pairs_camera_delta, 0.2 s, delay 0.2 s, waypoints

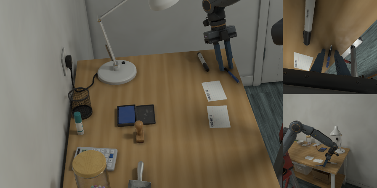R 361 -115 1997, 22 95 23, 93 -28 24, 32. Camera 1970, -7 -79 -61

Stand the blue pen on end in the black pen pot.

position x=+0 y=+0 z=+0 rotation rx=+0.0 ry=-0.4 rz=-0.3 grip=-32
